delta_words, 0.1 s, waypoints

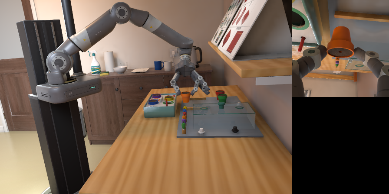R 180 309 1191, -12 82 -56, 99 3 -17, 47, tips 0 -36 176, 30 112 167, 0 34 178, -30 109 169. Base. Camera 422, -2 26 97, 100 9 0

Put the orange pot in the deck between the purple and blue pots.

R left 35 up 9 away 23 cw 33 close 14t500503500i500504497m500495499r500501499 B500500500
